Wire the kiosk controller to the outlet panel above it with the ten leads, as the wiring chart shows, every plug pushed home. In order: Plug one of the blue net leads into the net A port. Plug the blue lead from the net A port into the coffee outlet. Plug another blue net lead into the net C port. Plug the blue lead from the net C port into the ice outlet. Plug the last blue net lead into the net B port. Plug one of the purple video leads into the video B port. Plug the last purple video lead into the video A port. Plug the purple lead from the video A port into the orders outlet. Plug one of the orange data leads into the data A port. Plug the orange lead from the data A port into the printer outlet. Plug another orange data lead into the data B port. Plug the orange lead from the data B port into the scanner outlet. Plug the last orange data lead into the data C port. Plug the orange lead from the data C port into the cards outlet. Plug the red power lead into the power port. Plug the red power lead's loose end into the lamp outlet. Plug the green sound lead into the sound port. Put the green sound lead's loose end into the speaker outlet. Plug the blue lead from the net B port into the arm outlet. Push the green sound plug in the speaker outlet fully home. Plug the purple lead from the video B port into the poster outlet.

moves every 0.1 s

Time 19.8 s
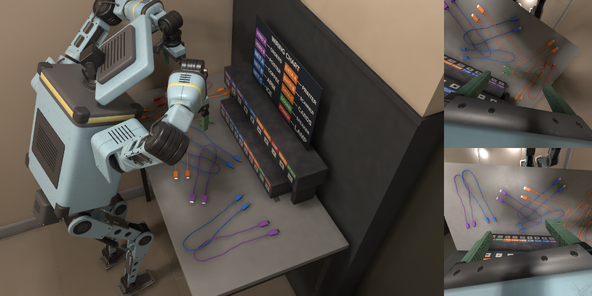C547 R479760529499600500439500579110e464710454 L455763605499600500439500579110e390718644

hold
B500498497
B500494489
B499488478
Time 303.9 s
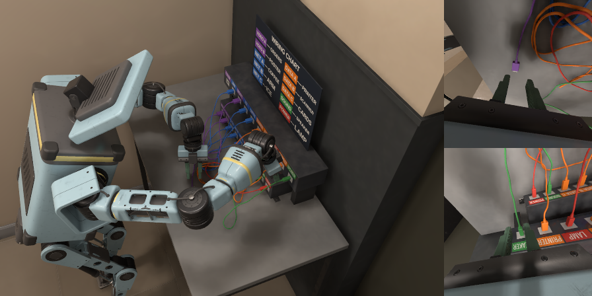C547 R550798497531594511462502593025e483754432 L475824513499594467600500498034e432786595

L492520471499516500500
L496521487499507500500
L499514497
hold
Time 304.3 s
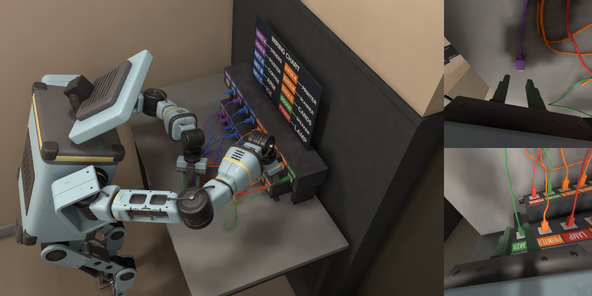C547 R550798497531594511462502593025e483754432 L473831507496594466599500488034e433790589

L500500500500500500500
hold
L500501501500499500500
L501505503500494500500
L501511505500489500500
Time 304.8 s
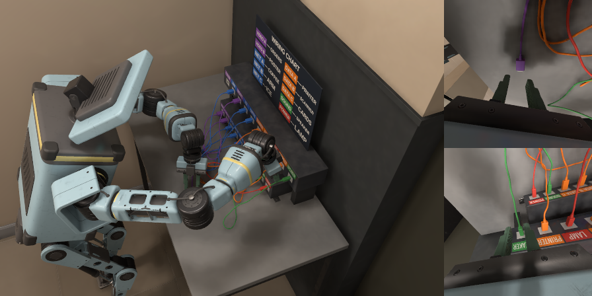C547 R550798497531594511462501593025e483754432 L474832507497594466600500491034e432791589

L501517507500486500500
L501521507500485500500
L501522504500491500500
L501520502
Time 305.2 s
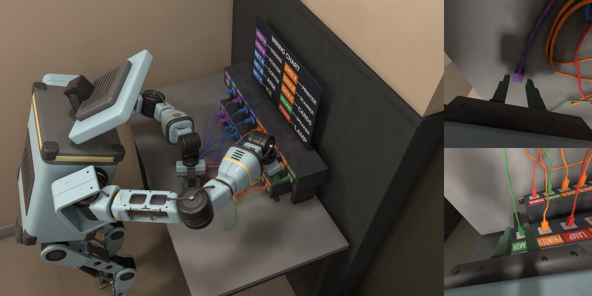C547 R550798497531594511462501593025e483754432 L474840510503594466600500509034e430796592

L500513501500499500500
hold
hold
hold
L500501500500500500466
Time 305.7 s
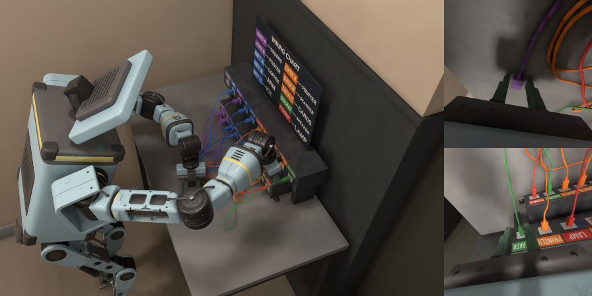C547 R550798497531594511462501593025e483754432 L474843510503594466599500510034e429798592

hold
hold
hold
hold
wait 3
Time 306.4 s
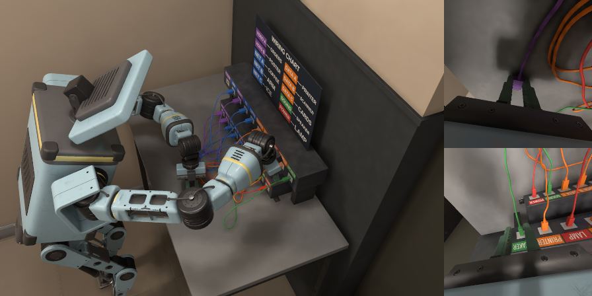C547 R550798497531594511462501593025e483754432 L474843510503594466599500510020e429798592

L501488500e503490501
L500475501
L497464509500495499500
L493461520500489500500
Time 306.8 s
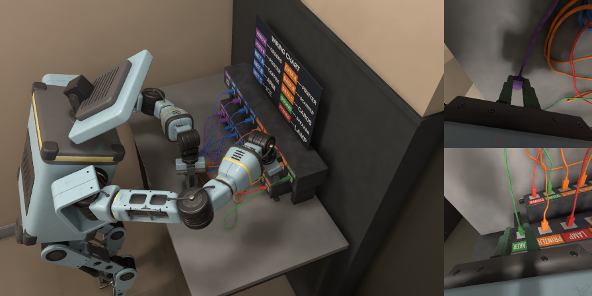C547 R551798497531594511462501593025e483754432 L473834512505594466599499514020e430793595

L490469535500482500500
L487480546500477501500
L487487552500474501500
L489488554500473500500e473493542
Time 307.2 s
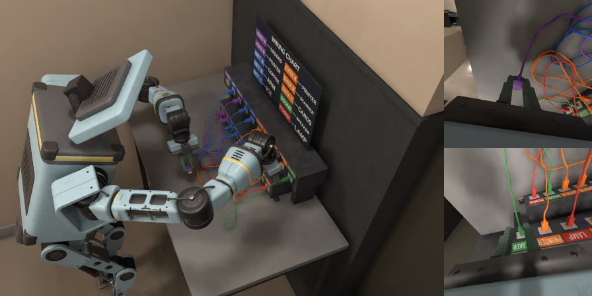C547 R550798497531594511462501593025e483754432 L469823530516594470589500545020e422790611

L492488554500474500500
L495488555500474501500
L499489555500475501500
L502489555500475500500
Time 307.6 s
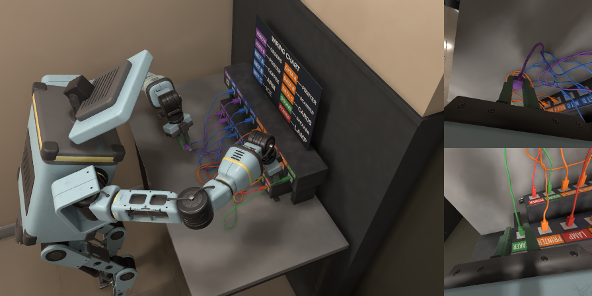C547 R550798497531594511462501593025e483754432 L466818554526594478565500576020e409787627

L505489556500476500500
L507489556500477500500
L511489555500477500500e479488516
L513490555501477500500
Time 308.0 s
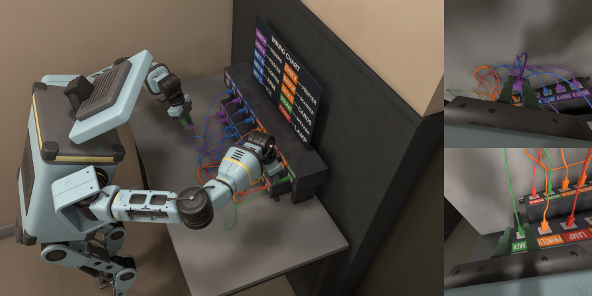C547 R550798497531594511462501593025e483754432 L470813578532594488534500594020e398783636

L515490553501479500500
L516490553500480501500
L518488553500480500500
L519489552500480500500
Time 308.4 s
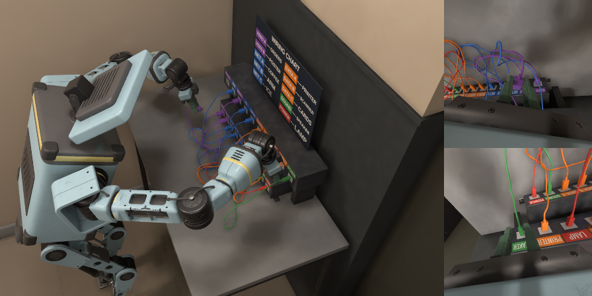C547 R550798497531594511462501593025e483754432 L477809601534594499504500600020e394779639

L520490552500480500500
L521491552501481500500
L522492550501482500500
L523495547501483500500e514490493
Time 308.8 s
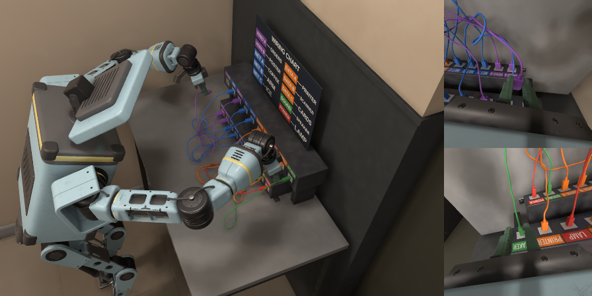C547 R550798497531594511462502593025e483754432 L486805624532594508474500597020e397776638

L526499537501488499500e518492490
L528503527501493499500e521494487
L526506516
L521505509
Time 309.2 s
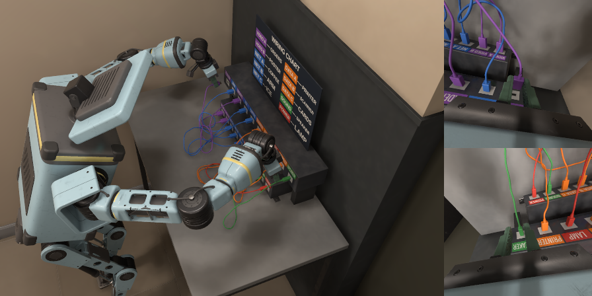C547 R550798497531594511462502593025e483754432 L497806637531594513462500593020e405773632

L512503504
hold
L501500500
hold
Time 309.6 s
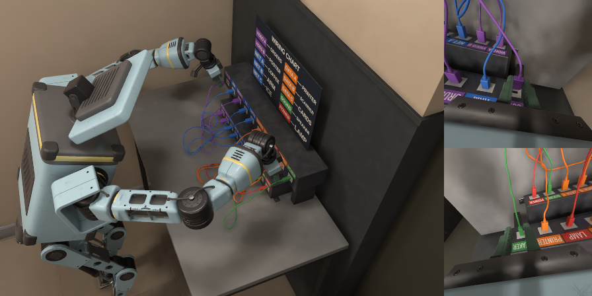C547 R550798497531594511462501593025e483754432 L500806638532594513463500593020e408773630

hold
L503501501499500501500
L506501503
L507501503
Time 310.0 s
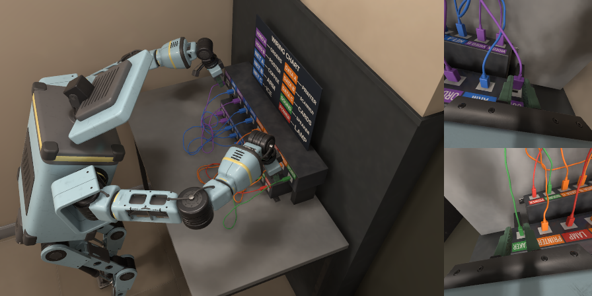C547 R550798497531594511462501593025e483754432 L502807639531594512462500593020e410773629

L506501502
L506500502
L506500503
L507500503
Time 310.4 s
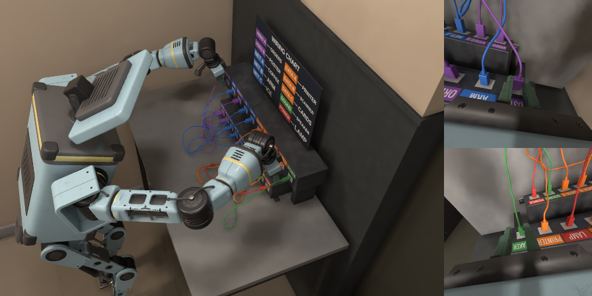C547 R550798497531594511462502593025e483754432 L504807640530595512463500593020e412772627

L508500504
L509500504
L509501503
hold
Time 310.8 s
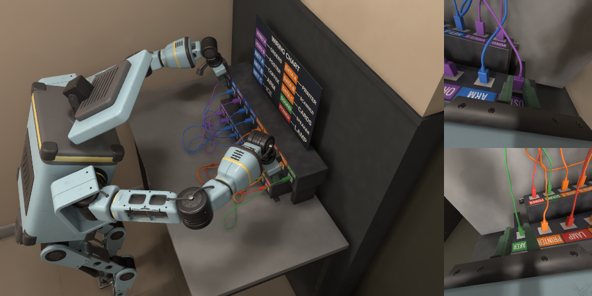C547 R550797497531594511462501593025e483754432 L506807640529595512462500593020e415771624

L506500502501500499500
hold
hold
L502500501
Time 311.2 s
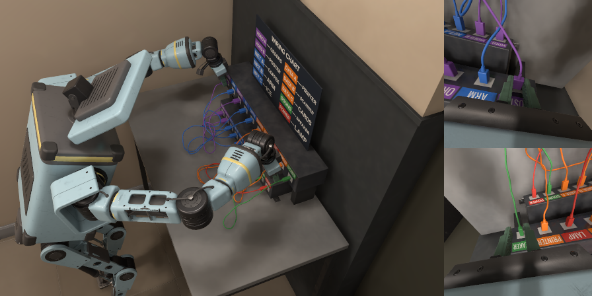C547 R550797497531594511462501593025e483754432 L506807640529595512462500593020e416771624

L499500500
L499500499
L499500499
hold
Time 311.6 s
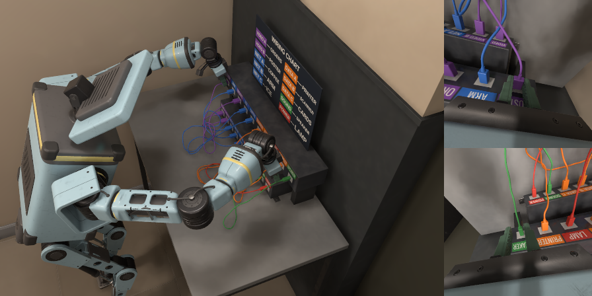C547 R551798497531594511462501593025e483754432 L506807640530594513462500593020e414771625

hold
L499500499499500500515
L499500499499500500514
hold
hold
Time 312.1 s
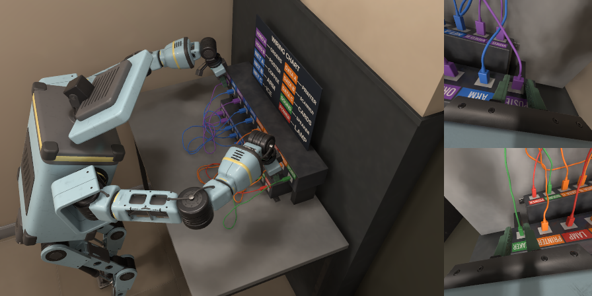C547 R550798497531594511462501593025e483754432 L505807640531594512462500593034e414772626

L499498500
L497489499
L492479497
L478474491
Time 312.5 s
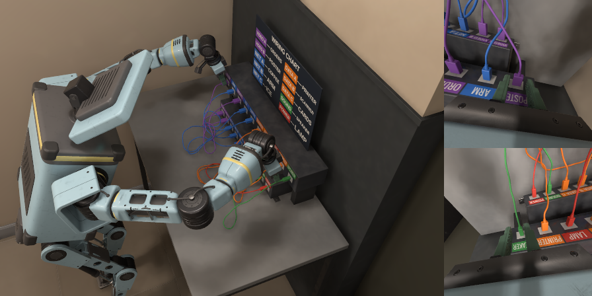C547 R551798497531594511462501593025e483754432 L504802640531594512462500593034e413770627

L465476486e471496524
L458480483
L457483483
L465488486500500501500
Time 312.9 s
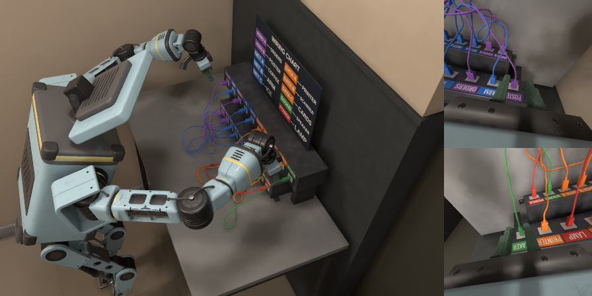C547 R550798497531594511462501593025e483754432 L487793633531594512462500593034e399769637

L476492490
L488497495
L496500498
hold
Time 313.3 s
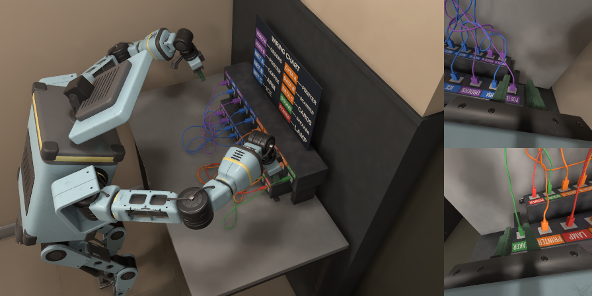C547 R550798497531594511462501593025e483754432 L480791630530594513462500593034e395770639

L500500500
B499500500
B490500500
B475499500
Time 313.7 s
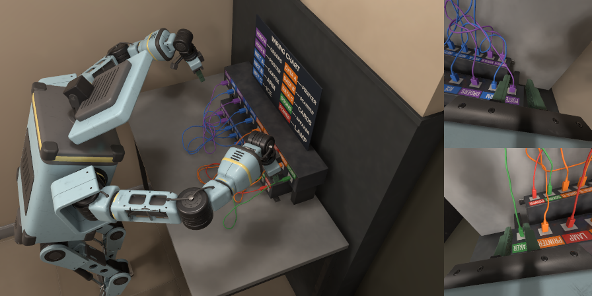C547 R549799496531595511462501593025e482754431 L479791630530595512462500593034e394769639

B461499500
B453500500
B454500500
B464500500
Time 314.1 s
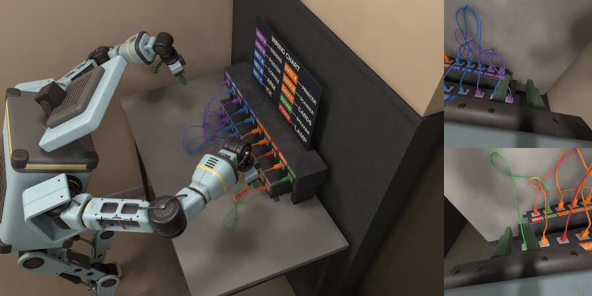C547 R529797488531594511462501593025e465754424 L459790622530594512462500593034e377769632

B480500500
hold
hold
hold
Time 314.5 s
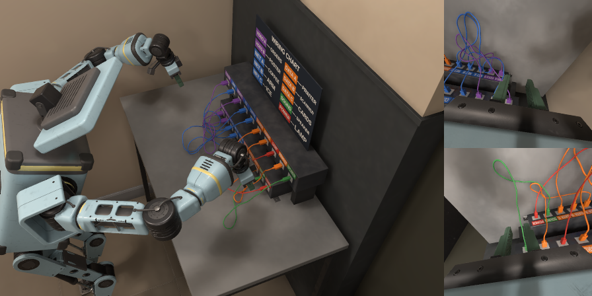C547 R528798487531594511462501593025e460754422 L458791621530595512462500593034e372770630

hold
hold
hold
hold
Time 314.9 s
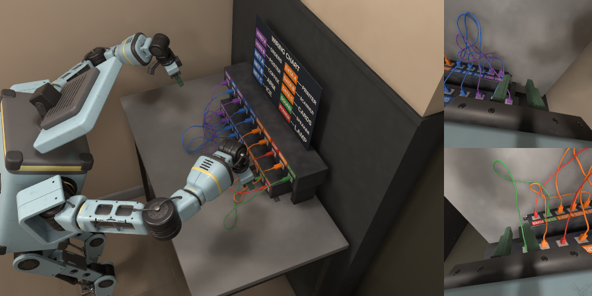C547 R527798487531594511462501593025e460754422 L457791621530595512462500593034e372769630

hold
hold
R498499499500500500540 L498499499500500500540
R493496497500500500540 L490493496500500500540
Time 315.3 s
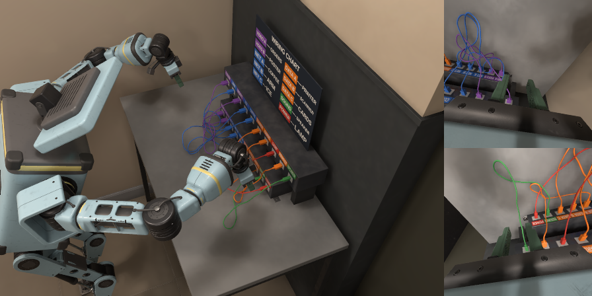C547 R527798487531594511462502593039e460754422 L457790620530595512462500593045e372769630

R485491494500500500540 L482488493500500500540
R476485490500500500534 L479485491500500500528
R469481487 L480487492
R468481487 L488492495
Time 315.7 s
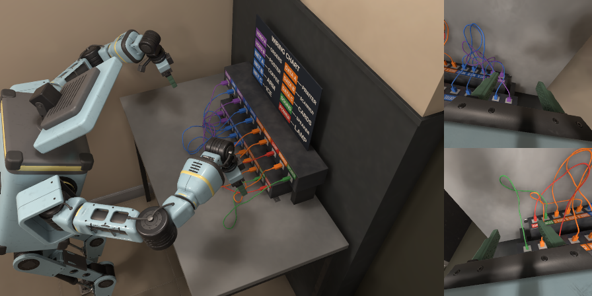C547 R516791482531594511462502593080e457752414 L448784617530594512462500593080e367768632

R470482488e490492479
R476486491e491491483
R484491493
R491496496
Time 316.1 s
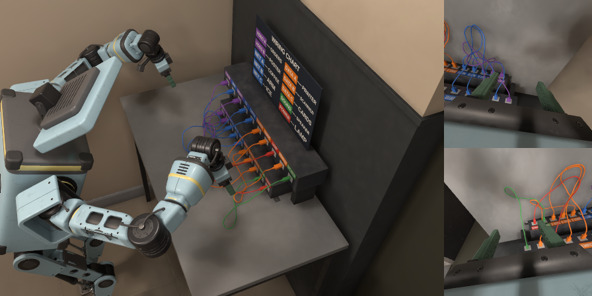C547 R507785479531594511462502593080e454749406 L448784617530595512462500593080e367768632

R497499499
hold
hold
hold
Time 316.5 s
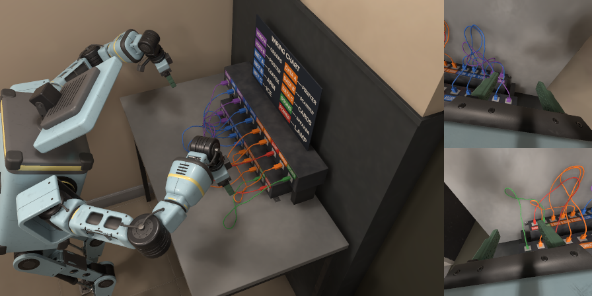C547 R507785479531594511462502593080e454749405 L448784617530595512462500593080e367768632

hold
hold
hold
hold
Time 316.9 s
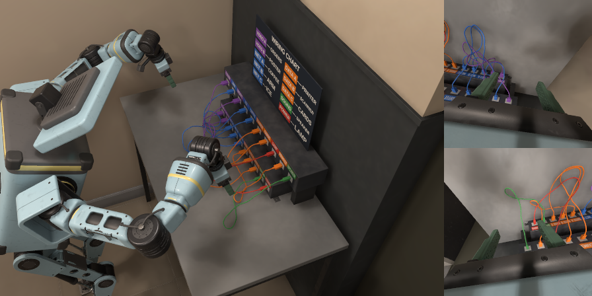C547 R507785479531594511462502593080e454749405 L448784617530595512462500593080e367768632

hold
hold
hold
hold
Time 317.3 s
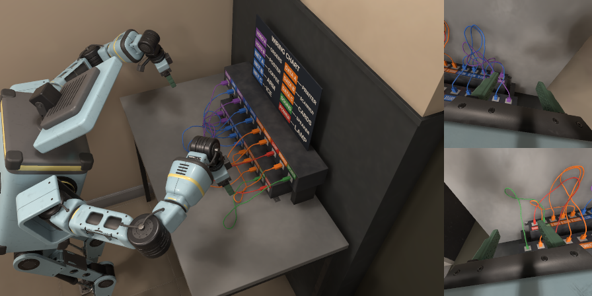C547 R507785479531594511462502593080e454749405 L448784617530595512462500593080e367768632

done
